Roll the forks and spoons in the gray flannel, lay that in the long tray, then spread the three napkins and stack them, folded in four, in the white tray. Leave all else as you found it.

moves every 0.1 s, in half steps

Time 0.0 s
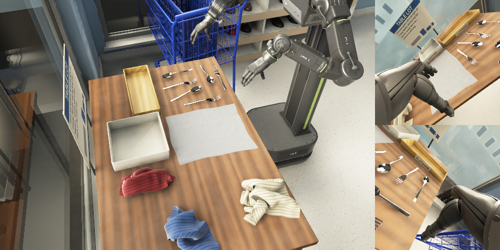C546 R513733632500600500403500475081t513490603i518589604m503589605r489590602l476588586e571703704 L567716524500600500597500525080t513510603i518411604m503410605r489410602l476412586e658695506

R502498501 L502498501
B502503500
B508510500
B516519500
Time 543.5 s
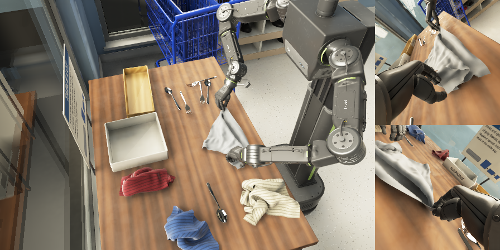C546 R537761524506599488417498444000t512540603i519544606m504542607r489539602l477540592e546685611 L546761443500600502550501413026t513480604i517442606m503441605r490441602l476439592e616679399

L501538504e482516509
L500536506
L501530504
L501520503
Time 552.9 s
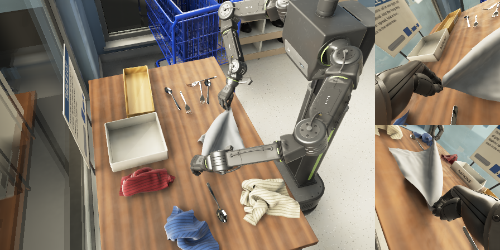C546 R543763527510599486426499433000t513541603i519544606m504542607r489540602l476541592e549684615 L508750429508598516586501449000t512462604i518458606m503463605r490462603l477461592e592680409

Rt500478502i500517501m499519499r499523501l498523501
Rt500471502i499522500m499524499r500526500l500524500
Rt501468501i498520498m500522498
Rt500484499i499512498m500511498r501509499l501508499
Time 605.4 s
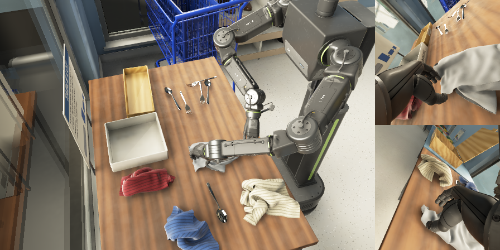C546 R564756466500600498488498401046t512510604i517568605m503569605r490569602l477571592e537684553 L509756444499600502559502419034t512484604i517438605m504437605r490436602l476435592e588680412

R506524487500482500500e506494477 L485526514499520502500
R506530494e508506482 L493530508
R503532497 L499534504
R504536499 L501534503
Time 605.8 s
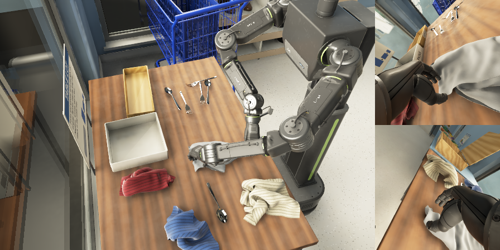C546 R565762464500600499494499400046t512510604i517568605m503569605r490569602l477571592e538684550 L507761445499600502554502416034t512484604i517438605m504437605r490436602l476435592e584685417

R502534501 L501534503
R502532501 L501532503
R502526501 L502526501
R502518501 L501518503
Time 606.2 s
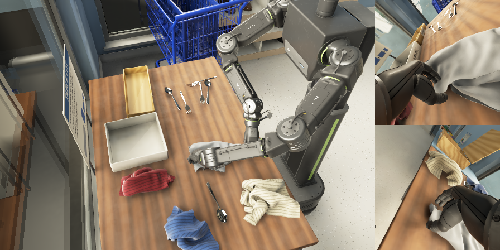C546 R565767464500600499494499400046t512510604i517568605m503569605r490569602l477571592e540688549 L507767445499600502554502416034t512484604i517438605m504437605r490436602l476435592e584689420

R502510501
hold
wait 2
Rt500502500i500498500m500499500r500498500l500499500 Lt500498500i500502500m500501500r500501500l500502500
Rt500506500i500495500m500495500r500495500l500496500 Lt500495500i500505500m500504500r500505500l500505500
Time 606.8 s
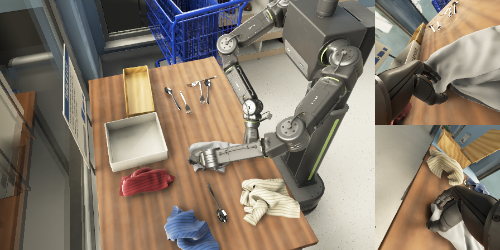C546 R565768464500600499494499400046t512510604i517568605m503569605r490569602l477571592e541689549 L507767445499600502554502416034t512484604i517438605m504437605r490436602l476435592e583689421

Rl500496500 Lt500495500i500506500
Rt500505500i500496500m500495500r500495500l500496500 Lt500495500i500506500m500504500r500505500l500505500
Rt500504500i500496500m500496500r500495500l500496500 Lt500496500i500506500m500504500r500504500l501505500
Ri500496500m500496500r500495500l500496500 Lt500496500i500506500m500504500r500504500l501505500
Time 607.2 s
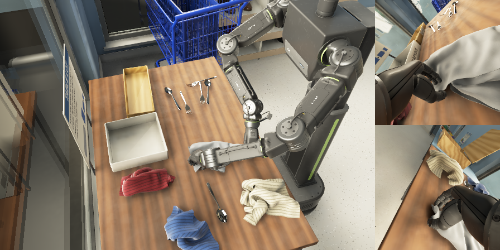C546 R565768464500600499494499400033t512517604i517562605m503563605r490562602l477565592e541689549 L507767445499600502554502416021t513478604i517445606m504442605r490443602l477442592e583689421

Rt500503500i500496500m500496500r500495500l500496500 Lt500496500i500506500m500504500r500504500l500505500
Rt500504500i500496500m500496500r500495500l500495500 Lt500496500i500506500m500504500r500504500l500505500
Rt500504500m500496500r500495500l500495500 Lt500496500m500504500r500504500l500505500
Rt500504500i500496500m500496500r500495500l500495500 Lt500496500m500504500r500504500l500505500
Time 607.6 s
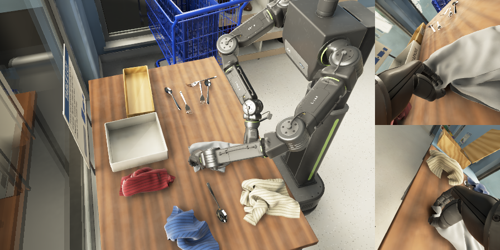C546 R565768464500600499494499400024t513520604i517557605m503558605r490556602l477559592e541689549 L507767445499600502554502416011t513473604i517452606m504447605r490447602l477448592e583689421

Rt500504500m500496500r500495500l500495500 Lt500496500m500504500r500504500l500503500
Rt500504500i500496500m500496500r500495500l500495500 Lt500496500m500504500r500504500
Rt500504500i500496500m500496500r500495500l500494500 Lt500496499i500504499m500501500r500506500l500504500
Rt500504500m500496500r500496500l500494500 Lt501485494i500511496m500503498r500507500l500505500
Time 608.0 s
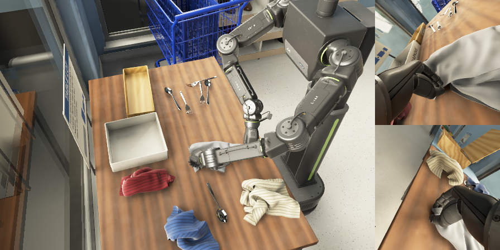C546 R565768464500600499494499400015t513525604i517553605m503553605r490550602l476553592e541689549 L507767445499600502554502416003t513469604i517454605m504451605r490453602l477452592e583689421

Rt500504500i501496500m500496500 Lt503477489i499515494m500506497r500506500l500505500
Rt500504500i501496500m500496500 Lt502482492i499511496m500505498
Rt500505500i500496500m500496500 Lt502485494i499510496m500503499
Rt501509497i499497499m500498499r500497500l500497500 Lt502489495i500510496
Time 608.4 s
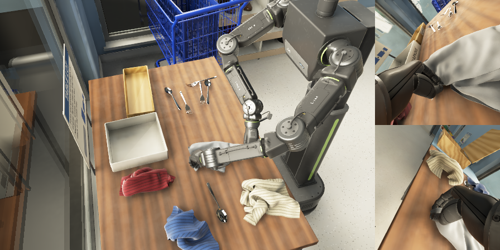C546 R565768464500600499494499400006t513530605i518548605m503548605r490547602l476549592e541689549 L507767445499600502554502416000t513463602i518456605m504453604r490459602l476457592e583689421

Rt502520492i499490497m500495498r500496500l500496500 Lt501492497i499509497m500502499r500501500l500501500
Rt503526487i499487494m500493497r500496500 Lt501495498i499507497
Rt503521490 Lt500497499i499506498m500501500
Rt502517492i500489495l501499500 Lt500498499i500505498
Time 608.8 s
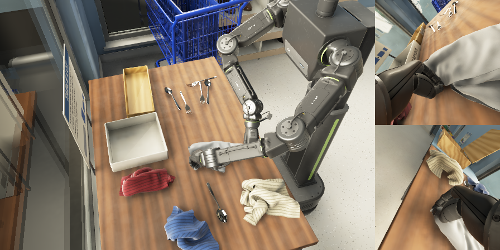C546 R565768464500600499494499400000t513540601i517548605m503546604r490543602l476545592e541690549 L507767445499600502554502416000t513464603i518456605m504453604r490459602l476458592e583689421

Rt502513494i500489496m501495498r500499500l501499500 Lt500499500i500504499
Rt502511495
Rr500499500l500499500
R501496503t501508497i500491497m500496499r500499500l500499500 L501496503t501498500m499500500
R501492503t500506498i500492498m500497499 L501492503t500499500i499503499
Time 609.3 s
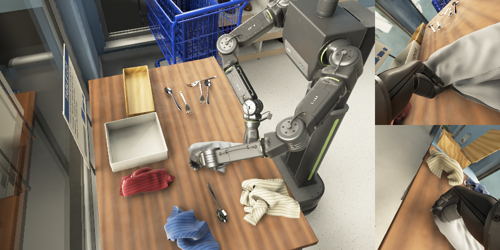C546 R565768464500600499494499400000t514539602i518548605m503546605r490542603l477544592e541689549 L507767445499600502554502416000t512466604i518457606m503453605r490459602l476458592e583689421

R501484504t500503499i500494498r500499500 L503484505t501500500r500501500l500501500
R500476506t500502499m500498499r500499500l500499500 L503474505m501500500
R502468507t499500500i500496498 L502468507i500502499
R502466507t499499501i500497499 L500462506
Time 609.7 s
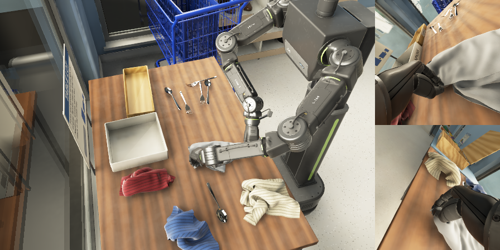C546 R565764464500600499494499400000t513538603i518547605m503545605r490541603l477543592e539688550 L507763446499600502554502416000t512467604i517457605m504452605r490460602l476459592e584688419

R500464506t499498501m500499500 L501462509t501500500e497474489
R499464508t500498501i500498500r500499500 L500462506
R499462508 L500462506
R500464506t500499500l500499500e487468502 L499464508i500501500
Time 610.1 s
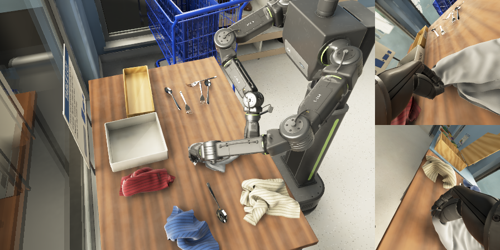C546 R565758465500600498494498400000t513535604i518546605m503545605r490540603l477543592e538684551 L507757447499600501554502416000t513468604i518457605m504452605r490460602l476459592e584683417

R500468506 L502468507
R501476504 L503474505
hold
R501492503 L501492504
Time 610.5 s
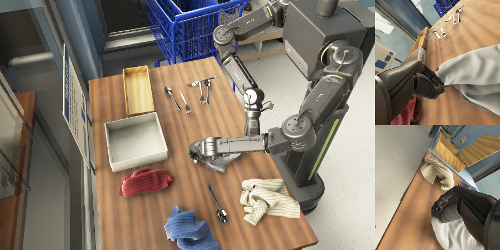C546 R564754465500600499494499400000t513534604i518546605m503545605r490540603l477542592e536680551 L507754447499600501554502416000t513468604i518457606m504452605r490460602l476459592e585681415

L501496504
hold
hold
hold
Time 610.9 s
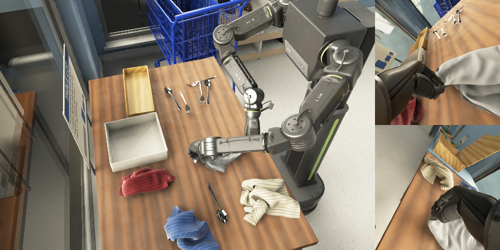C546 R564754465500600499494499400000t513534604i518546605m503545605r490540603l477542592e536680551 L507754447499600502554502416000t513468604i518457606m504452605r490460602l476459592e585681415

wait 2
R498494506498500499500 L501492503
R494486511497502497500 L501484503502498501500
R488472517495504496500 L501472503504494501500
R482460523494506494500 L503460505506490500500
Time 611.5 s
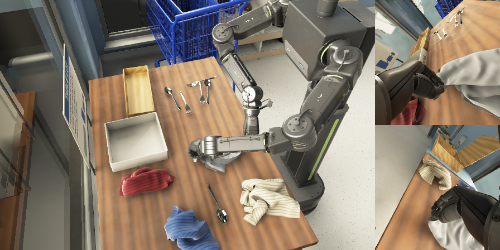C546 R563751467501600497493497400000t513534604i518546605m503545605r490540603l477542592e535679554 L507751447499600503555503417000t513468604i518457606m504452605r490460602l476459592e585680414

R475448532492508493500 L503446505508486501500
R472440535490508491500 L502438507511484499500
R469434538489508490500 L503434505513484500500e518468478
R469432538489508490500 L503432505515484501500
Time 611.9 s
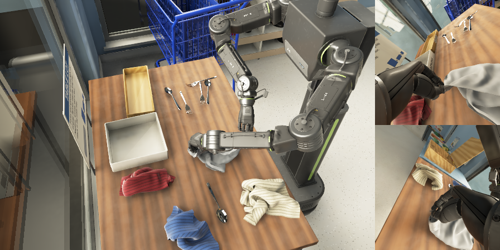C546 R558742472506599491488492401000t513534604i518546605m503545605r490540603l477542592e532675563 L507741448498600509562508422000t513468604i518457606m504452605r490460602l476459592e588676411

R469430538489510490500 L503432503514484502500
R469430538489510490500e490454564 L504430501512482502500
R471426537488510492500 L503426497512482502500
R472422535487510494500 L505422491511480504500
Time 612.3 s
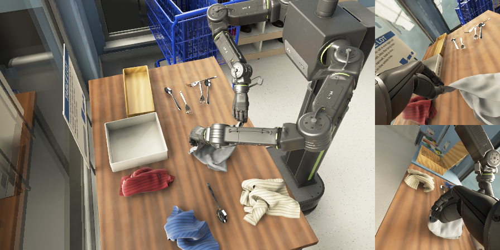C546 R553730478510598484482486403000t513534604i518546605m503545605r490540603l477542592e530668574 L507730448495599516570514430000t513468604i518457606m504452605r490460602l476459592e592670406

R474418534487510496500 L505416485513478504500
R474418534488510498500 L506414481513478506500e535462476
R475416532488510498500 L507412479513478506500
R475416532488510498500 L507412477513478506500
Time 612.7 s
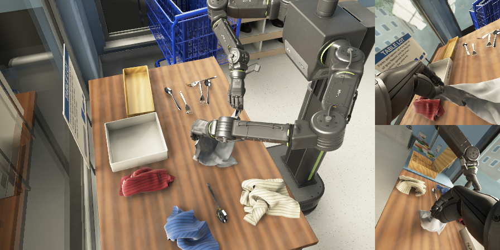C546 R549716483510596476476479405000t513534604i518546605m503545605r490540603l477542592e531661585 L507715445490597522578521441000t513468604i518457606m504452605r490460602l476459592e598664402

R475414532486510498500 L507414477513478506500
R475414532486512498500e514452553 L506414477513478506500
R478420529488510498500e514454547 L507422479513478506500
R483430526490510499500 L506430483511482506500
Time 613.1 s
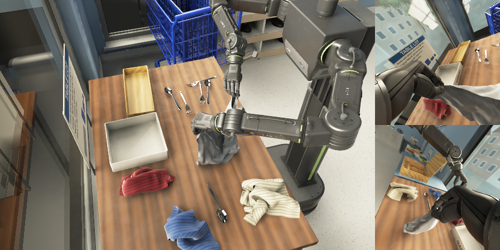C546 R544702487510594468469472409000t513534604i518546605m503545605r490540603l477542592e533654594 L508702441483595527584528453000t513468604i518457606m504452605r490460602l476459592e605659399

R487448519492506499500 L506446487507486504500
R491464514494504500500 L505462491505490504500
R495480509
hold
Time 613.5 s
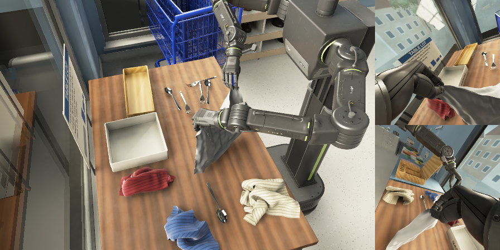C546 R543696489509593465467469411000t513534604i518545605m503545605r490540603l477542592e535650599 L508696439480594529586531459000t513468604i518457606m504452605r490460602l476459592e608657398

hold
hold
hold
hold
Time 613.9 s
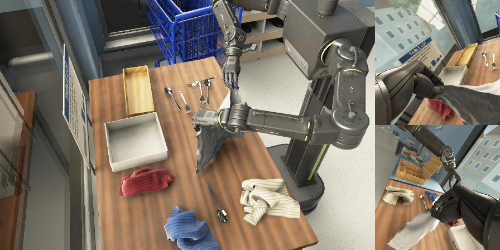C546 R543696489509593465467469411000t513534604i518545605m503545605r490540603l477542592e535650599 L508696439480594529586531459000t513468604i518457606m504452605r490460602l476459592e608657398

L501498503
hold
hold
hold
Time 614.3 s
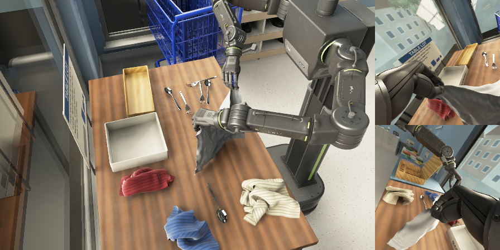C546 R543696489509593465467469411000t513534604i518545605m503545605r490540603l477542592e535650599 L508696439480594529586531459000t513468604i518457606m504452605r490460602l476459592e608657398

hold
hold
R503498505 L499496508
R505498510 L496496518500502500500
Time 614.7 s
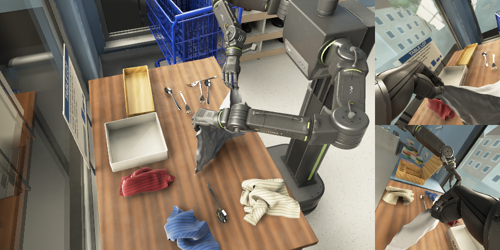C546 R543696490509593465467469411000t513534604i518545605m503545605r490540603l477542592e535650599 L508696439480594529586531459000t513468604i518457606m504452605r490460602l476459592e608657398

R509496518501498498500 L489494532501504503500
R515494526501494498500 L482494547501506503500
R518492535501492496500 L476492561503506505500
R520490540501490498500 L471492570503508505500
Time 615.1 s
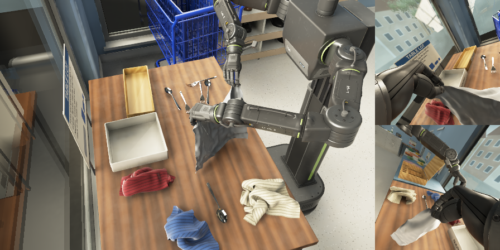C546 R545695494511593465470470410000t513534604i518545605m503545605r490540603l477542592e536649603 L504695447479593530584533456000t513468604i518457606m504452605r490460602l476459592e604657399

R522490543503490497500 L469490576503508505500
R522492543503490497500 L468490578503508505500
R522492543503490497500 L470490579504508506500
R522492543501490496500 L470490579504508508500
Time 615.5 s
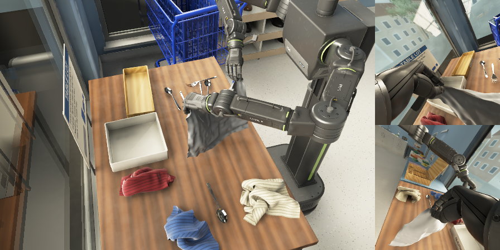C546 R548694500514593467474472408000t513534604i518545605m503545605r490540603l477542592e540645609 L499694458478592533581536454000t513468604i518457606m504452605r490460602l476459592e595657403

R524490544501490496500 L471492577504510508500
R524490542501490496500 L469490576502510507500
R524490542503490497500 L469492576503508505500
R522492541503490497500 L468490578503508505500
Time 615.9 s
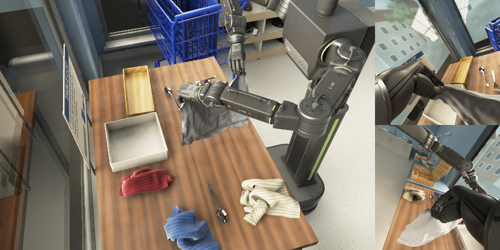C546 R552692508518593469479473406000t513534604i518545605m503545605r490540603l477542592e544642615 L493692472477591536577539449000t513468604i518457606m504452605r490460602l476459592e587658409

R520494540503492497500 L471492575503506505500
R517496539503492497500 L472494573503506505500
R512498535 L475498570
R508500532 L476500568501502503500
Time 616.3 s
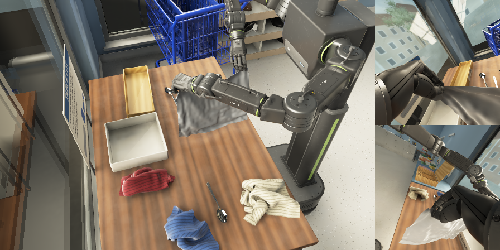C546 R554692514521593471482474405000t513534604i518545605m503545605r490540603l477542592e549642622 L488692485477590538574541447000t513468604i518457606m504452605r490460602l476459592e579658415

R505502529 L476500566
R503502528 L477502564
R501502528 L477502562
R501502528 L478502560
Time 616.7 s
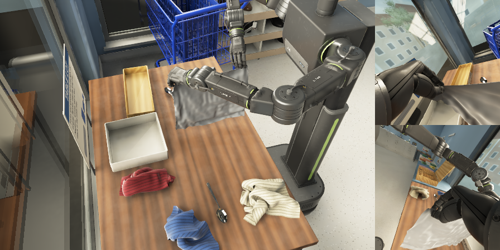C546 R554692519521593471482474405000t513534604i518545605m503545605r490540603l477542592e553645627 L484692495477589538574542447001t513468604i518457606m504452605r490460602l476459592e573658422

R502504526 L481502557
R501504521 L484500549
R501502515e511508510 L488500536e477470537
R503500509e510502508 L492498525t499500500e481470525
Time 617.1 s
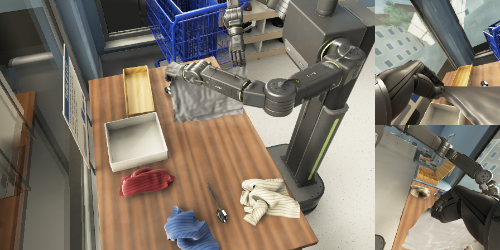C546 R554693523521593471482474405000t512534604i518545605m503545605r490540603l477542592e557647630 L481693504477589538574542447001t513468604i518457606m504452605r490460602l476459592e568657429

R503500505e505498504 L496498511e490476518
Le495494509
L504498501t500499500
hold
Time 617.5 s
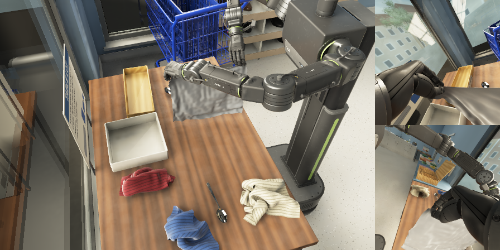C546 R554693524521593471482475405000t512534604i518545605m503545605r490540603l477542592e558647631 L480693505476589538574542447001t512469604i518457606m504452605r490460602l476459592e567653431

hold
hold
hold
hold
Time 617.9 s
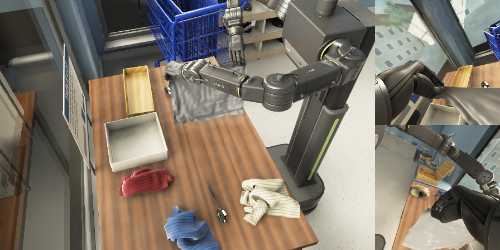C546 R554693524521593471482475405000t512534604i518545605m503545605r490540603l477542592e558647631 L480693505476589538574542447001t512469604i518457606m504452605r490460602l476459592e567653431

R506498496 L506498496
hold
hold
hold
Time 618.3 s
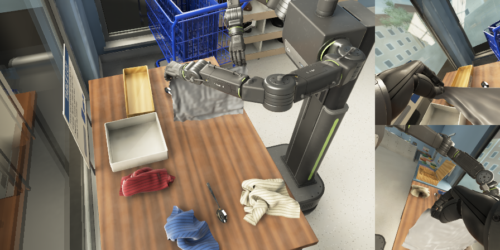C546 R554693523521593471482475405000t512534604i518545605m503545605r490540603l477542592e557647631 L480693504476589538574542447001t512469604i518457606m504452605r490460602l476459592e567653431

hold
hold
hold
L503498499
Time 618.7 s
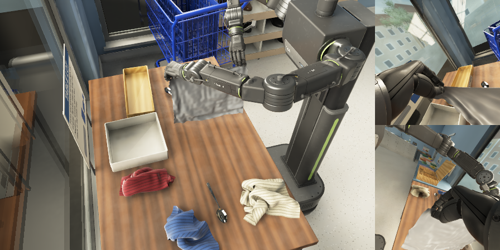C546 R554693523521593471482475405000t512534604i518545605m503545605r490540603l477542592e557647631 L480693504476589538574542447001t512469604i518457606m504452605r490460602l476459592e567653431

hold
hold
hold
hold
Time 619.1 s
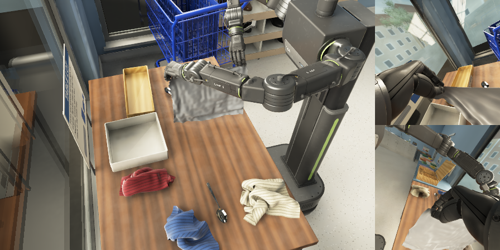C546 R554693523521593471482475405000t512534604i518545605m503545605r490540603l477542592e557647631 L480693504476589538574542447001t512469604i518457606m504452605r490460602l476459592e567653431

hold
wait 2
R503504497 L505502497
R504508493 L504506493
R506516487501500503500 L506514487498500499500
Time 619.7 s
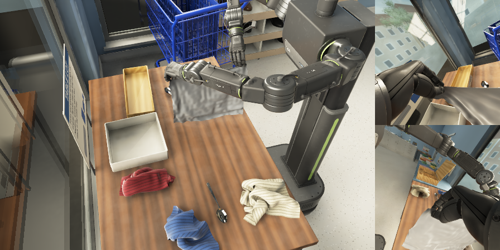C546 R554694523521593471482475405000t512534604i518545605m503545605r490540603l477542592e557647630 L480693504476589538574542447001t512469604i518457606m504452605r490460602l476459592e567653431

R507524479503500503500 L506522481499500497500
R509532473507498504500 L508532475497500497500
R508538469507498504500 L507538471497500495500
R509542465507500504500 L509542467496500494500
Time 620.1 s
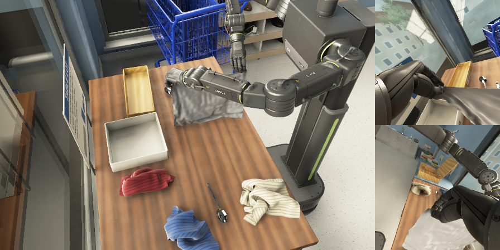C546 R555699519519595474484477404000t512534604i518545605m503545605r490540603l477542592e552646625 L481699500478591536575539447001t512468604i518457606m504452605r490460602l476459592e568656429

R511546461506500506500 L510546463495500496500
R514550456506500506500 L514550458494500498500
R516554451506498506500 L516554453494498500500e515528480
R518558445 L517558449492498499500e520526477
